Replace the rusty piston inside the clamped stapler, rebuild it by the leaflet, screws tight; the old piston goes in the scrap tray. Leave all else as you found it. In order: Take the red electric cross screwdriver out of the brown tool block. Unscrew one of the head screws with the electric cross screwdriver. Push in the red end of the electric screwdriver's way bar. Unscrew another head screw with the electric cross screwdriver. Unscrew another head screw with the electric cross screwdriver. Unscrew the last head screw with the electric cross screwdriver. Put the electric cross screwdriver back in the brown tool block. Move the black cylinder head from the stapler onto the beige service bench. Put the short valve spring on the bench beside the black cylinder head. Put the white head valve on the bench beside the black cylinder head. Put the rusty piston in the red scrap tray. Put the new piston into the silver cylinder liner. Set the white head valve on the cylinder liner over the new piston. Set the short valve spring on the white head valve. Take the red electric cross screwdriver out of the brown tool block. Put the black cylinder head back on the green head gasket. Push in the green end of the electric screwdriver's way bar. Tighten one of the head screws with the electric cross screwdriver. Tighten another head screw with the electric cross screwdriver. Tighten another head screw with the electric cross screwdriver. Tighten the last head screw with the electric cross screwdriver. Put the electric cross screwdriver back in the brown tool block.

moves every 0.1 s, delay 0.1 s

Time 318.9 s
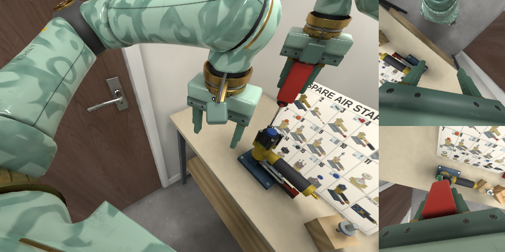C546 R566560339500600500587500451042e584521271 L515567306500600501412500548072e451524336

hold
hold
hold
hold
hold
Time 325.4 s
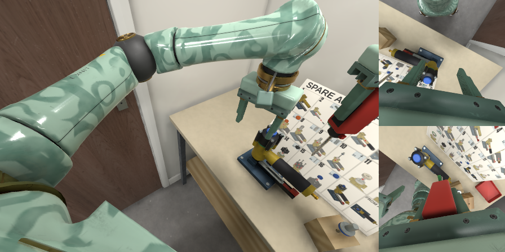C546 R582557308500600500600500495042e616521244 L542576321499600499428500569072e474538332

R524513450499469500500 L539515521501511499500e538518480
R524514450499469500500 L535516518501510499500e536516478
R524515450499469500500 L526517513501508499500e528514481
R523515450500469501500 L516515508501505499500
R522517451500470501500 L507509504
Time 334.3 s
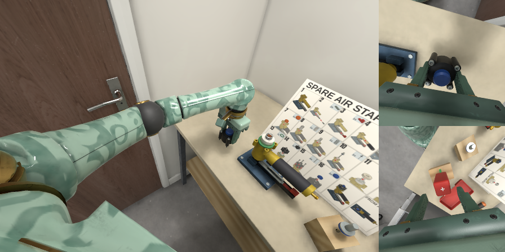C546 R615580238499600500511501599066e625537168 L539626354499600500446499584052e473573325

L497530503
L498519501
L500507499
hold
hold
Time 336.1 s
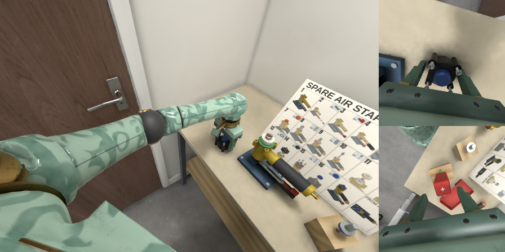C546 R615580238499600500511501599066e625537168 L537640356499600500446499584072e474578322

L500494500
L500485500
L499475500
L500469500
L501464496500500500468
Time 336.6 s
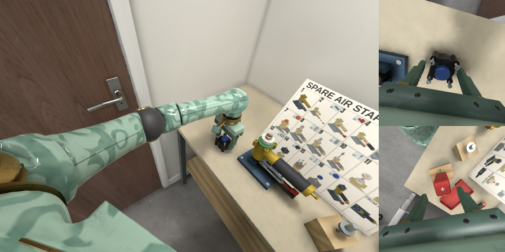C546 R615580238499600500511501599066e625537168 L537634356499600501446499584072e472576324

L504458487
L507456478
L509457472
L511459468
L514460466
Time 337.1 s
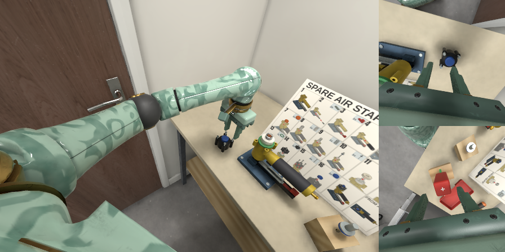C546 R615580238499600500511501599066e625537168 L540613348500600501446499584040e471568328

L520463468
L528469473
L537479481
L543493492
L538506499
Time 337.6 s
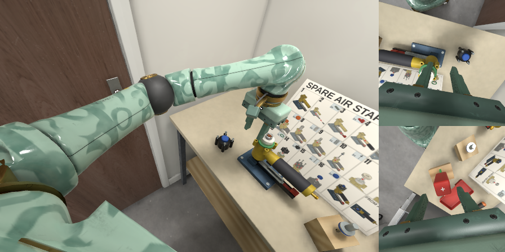C546 R615580238499600500511501599066e625537168 L553595334499600501446499584040e483555327

L524515501
L511516501
hold
L501502500
hold
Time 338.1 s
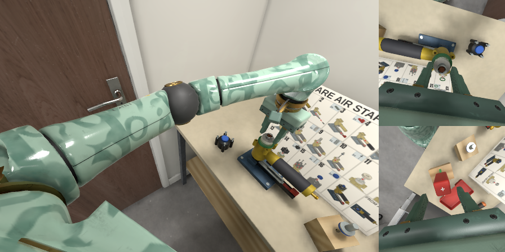C546 R615580238499600500511501599066e625537168 L564600334499600501446499584040e495556320

hold
hold
L499500500500500500477
hold
hold
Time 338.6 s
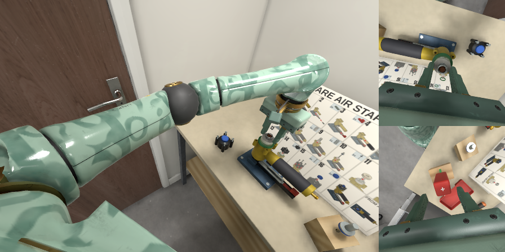C546 R615580238499600500511501599066e625537168 L565600334499600501446499584021e495556320

hold
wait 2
L500490500
L498482502
L490485509
L481495518
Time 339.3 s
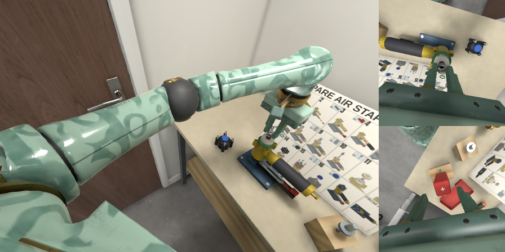C546 R615580238499600500511501599066e625537168 L564596334500600501446499584021e494554320

L473507527e477511512
L467517532
L465522534
L465523533
L466525533
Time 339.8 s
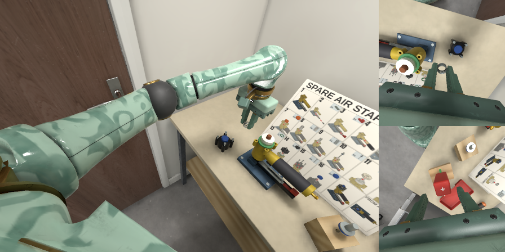C546 R615580238499600500511501599066e625537168 L548603350499600500446499584021e482559327

L467526532
L468529531
L470533529
L473538526
L477540523
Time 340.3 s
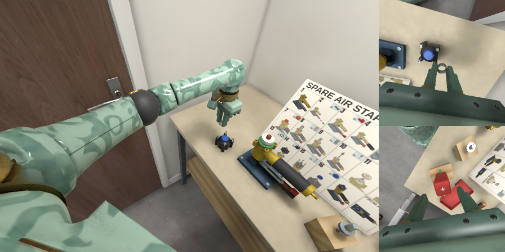C546 R615580238499600500511501599066e625537168 L533617365499600500446500584021e470567329

L480541520
L483540517
L488534511
L494525506
L498514502
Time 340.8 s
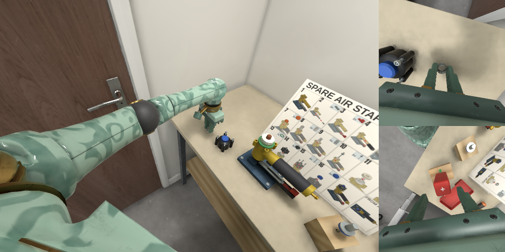C546 R615580238499600500511501599066e625537168 L522639375499600500446500584021e470573326

hold
hold
hold
L500500500500500500519
hold
hold
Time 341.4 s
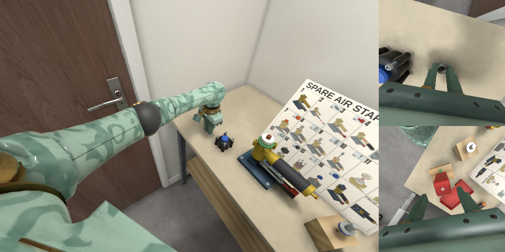C546 R615580238499600500511501599066e625537168 L522641375499600500446499584022e471574325

hold
L501494499
L501484499
L503471497500500500516
L507460492
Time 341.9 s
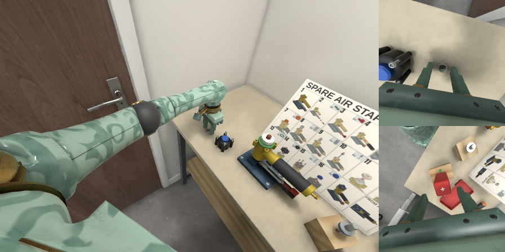C546 R615580238499600500511501599066e625537168 L522639375499600500446499584040e470573326

L512454487
L515452485
L516452483
L517453483
L518454482
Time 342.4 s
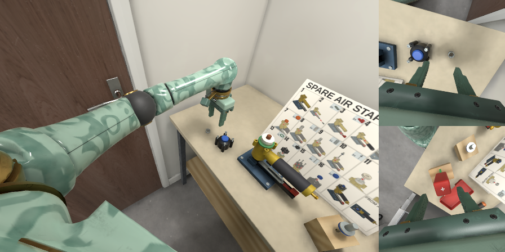C546 R615580238499600500511501599066e625537168 L528615369499600501446499584056e468567329

L519454480
L522458477
L525464474
L530472470
L533481466
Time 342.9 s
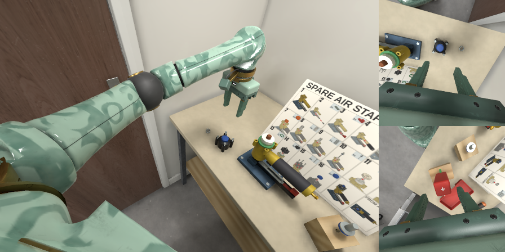C546 R615580238499600500511501599066e625537168 L540593358499600501446499584056e475555331

L535489464
L536496463
L534504465
L530510469
L522518478
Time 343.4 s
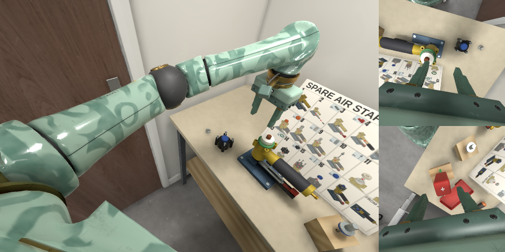C546 R615580238499600499511501599066e625537168 L557588341499600501446499584056e490549324

L511526489
L502529497
L499527500
L499519500
L500508499
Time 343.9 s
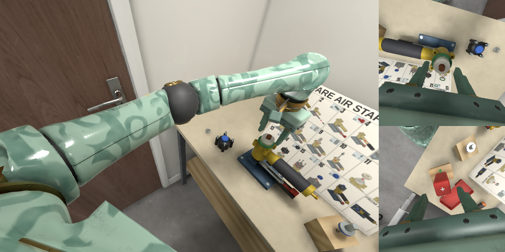C546 R615580238499600500511501599066e625537168 L564601334499600501446499584056e495556319

hold
hold
L499500500500500500477
hold
hold
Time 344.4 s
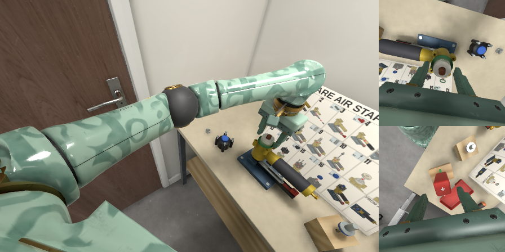C546 R615580238499600500511501599066e625537168 L564603333499600501446499584041e494558319

L500499500
hold
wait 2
L499489500
L498479500
L492475500
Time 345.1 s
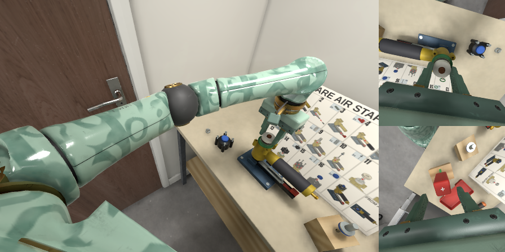C546 R615580238499600500511501599066e625537168 L564602334499600501446499584038e494557320

L484478499
L469489500e470503519
L456504500e458513521
L455522500
L463536500
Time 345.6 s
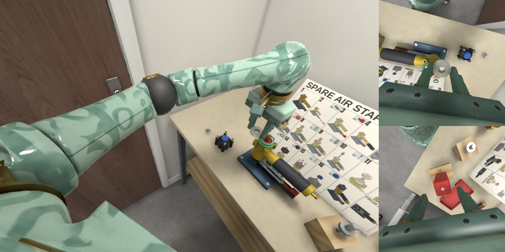C546 R615580238499600500511501599066e625538168 L550595333500600501446499584038e482556327

L474547499
L483551499
L488553499e486538488
L490552500e489536485
L491550500
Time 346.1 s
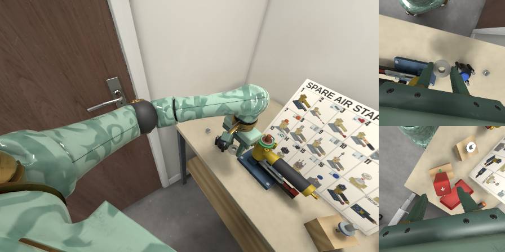C546 R615580238499600500511501599066e625537168 L539622333499600500447499584038e469573327

L493544500
L495536500
L497527500
L499514500
L499504499
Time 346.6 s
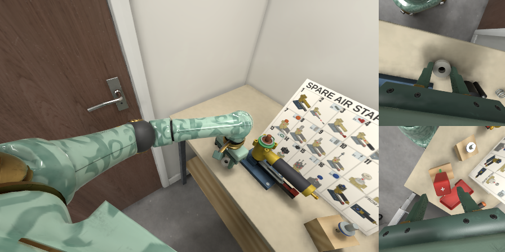C546 R615580238499600500511501599066e625537168 L536642333499600500447499585038e466585320

hold
L500500500
hold
L500500500500500500518
hold
hold
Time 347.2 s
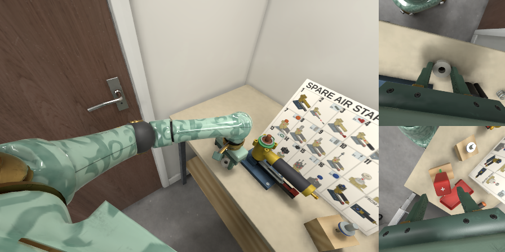C546 R615580238499600500511501599066e625537168 L536642333499600500447499585055e466585320

hold
R499500501500500500460
R494500511500499500500
R488501522499497501500
R481502536499496502500
R475503545499495503500
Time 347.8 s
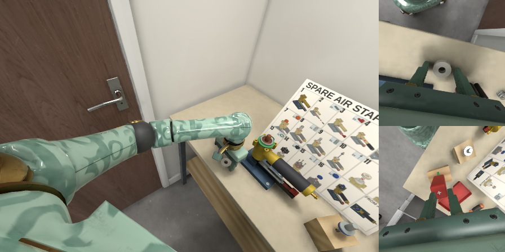C546 R613580242499600499510501599026e627537174 L536642333499600501447499585056e466585320

R473504549500494503500
R473504550500494503500 L500498500
R472503550500494503500 L500490499501500499500
R473503549500494503500 L501479499501501497504
R473504549501494504500 L506468499503503489500
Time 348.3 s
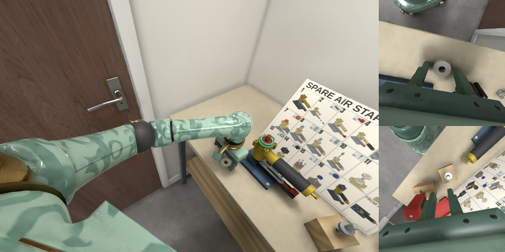C546 R599582268493600496499504600026e632535205 L536640333499600501447499585056e465585320

R473504550501494504500 L512461498506505480500
R473504550501494503500 L515460498508506475500
R472505549501494503500 L516463498509507474500
R473505549501494503500 L517465498510507474500
R474505550501494503500 L517465497511506473500
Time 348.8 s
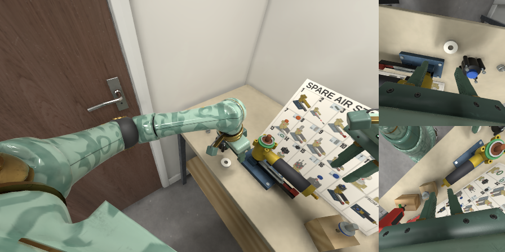C546 R584585295487599495488503599026e625536234 L543622332533594511456506589060e454585322

R474505550501494503500 L517465497512506473500
R473505549501494503500 L516465497513506474500
R474507548501494503500 L517467498512505476500
R476509544501495503500 L517472499511504478500
R482512534502496502500 L518480500509503482500
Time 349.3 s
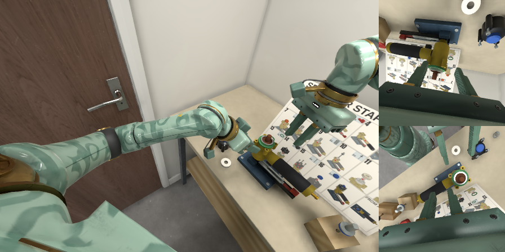C546 R570588321482598493476503597026e607537258 L552604331573565522468503595060e443591317

R489512523502498502500 L517489501507502488500
R496508511501499501500 L511495501504501493500
hold
R500500500 L500500499
L500500499
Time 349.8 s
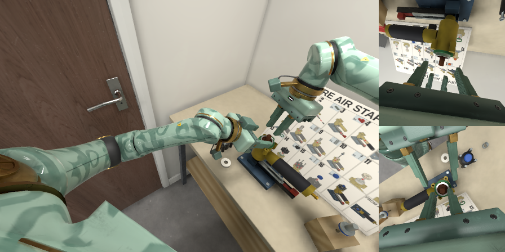C546 R564593332479598493472501596026e596539266 L558598332584547525472499596060e443595314

R500500500 L501500499
R500505500 L505503501
R499512499 L510506502
R500517499 L513508502
R500519499 L513509502
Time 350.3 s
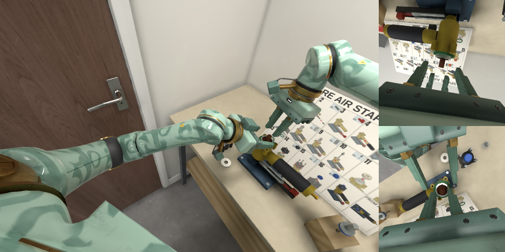C546 R564595332479598493472501596026e597540266 L561600332584547525472499596060e445595313

R500517499 L511509502
R499514499 L508507502
R500507500 L504504501
R500502500
hold
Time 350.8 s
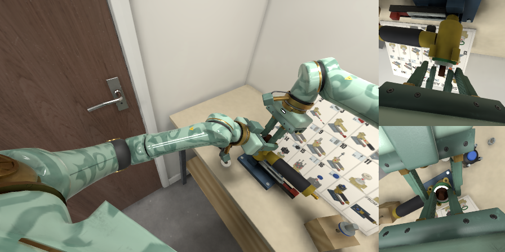C546 R564603331479598493473501596026e596545266 L566604333584547525472499596060e450596312

L500499500
R500500499500500500474 L500499500500500500460
L500499500500500500460
L500499499500500500460
L500499499500500500490
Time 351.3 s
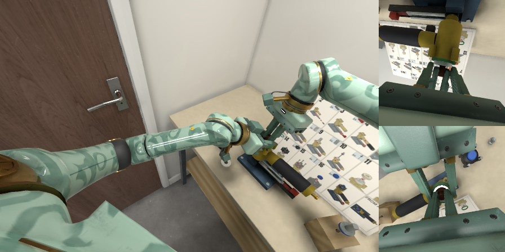C546 R564603331479598493473501596012e596545266 L566604333584547525472499596038e450596312

L500499499500500500490
L500499499500500500490
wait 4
L500502499
R500499500 L500504499
R500495500
R500491500
R500486500
R499482500
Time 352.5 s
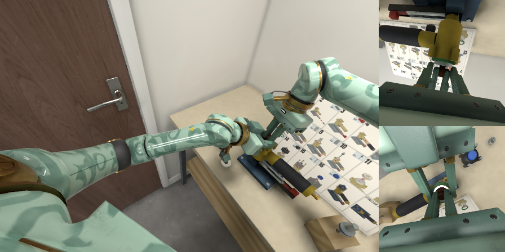C546 R564603331480598493473501596012e596545266 L566604333585547525472499596038e450596312

R499481500
R500475500
R501472499 L500502499
R501471499 L500500499499500501522
R500464499
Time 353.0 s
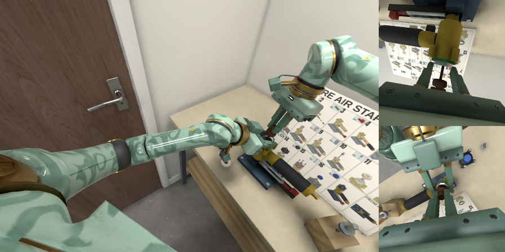C546 R564591332479598493473501596012e597538266 L566604333585547525472499596038e450596312

R499457499 L500499499
R499462499
R500473499
R500486500
hold
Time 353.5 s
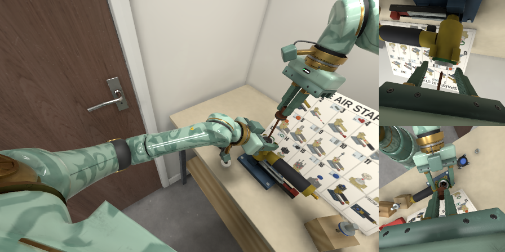C546 R564573332480598493473501596012e595527266 L566604333584547525472500596060e450596312

hold
hold
R502492497 L493492498
R506486493500502499500 L485485496500500501500
R517489483498506498500e518496486 L476481494499500504500
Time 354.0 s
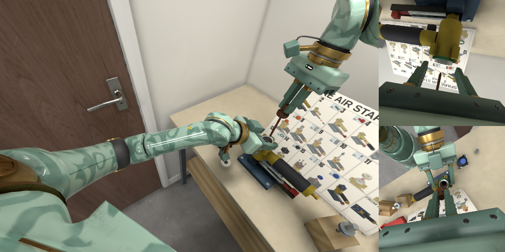C546 R565572331479598493473501596012e595526266 L565602333584547525472500596060e449596312

R528499472497509496500e530501477 L470481493498500509500
R536508465497511495500e536505472 L463487495495500518500
R538513463496512495500 L458495497493500525500
R538515463496513495500 L456501498492500529500
R538515463496513495500 L456503498491500530500
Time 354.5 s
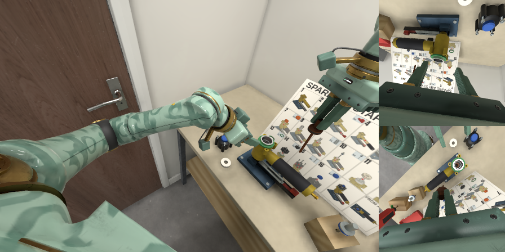C546 R581573315486599492491507599012e610526254 L545595331567571521471499596060e442586321

R538516462496513494500 L457503498491500530500
R538516462497512494500 L456503498491500530500
R538516463497512494500 L457503498491500530500
R538516463497513495500 L459501498492500528500
R538516463498513494500 L465500499493500524500
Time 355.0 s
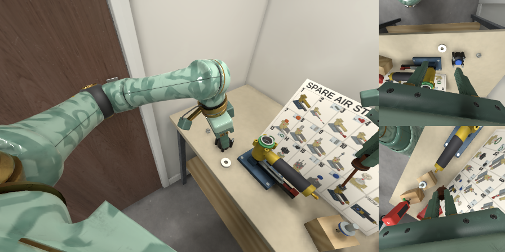C546 R602582296494599489516512598012e624529234 L523597330522597507471499596060e442565332

R538516462498512494500 L472499499495500519500
R538515463498512494500 L484499499497500511500
R538515463498513494500 L494499499498500505500
R537515464498513494500 Le503502500
R537515463498512494500 L500500500
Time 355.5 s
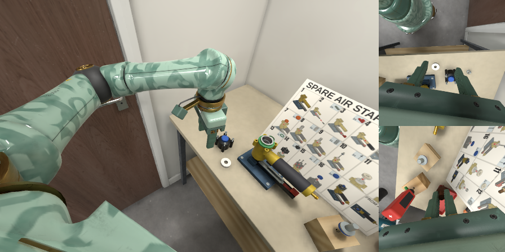C546 R622590276502599486540512591012e631533214 L513596329499600500471499596060e442554336

R538515463499512493500
R538515463499512493500
R537515464500512493500
R537515464500512493500
R536516465500512494500
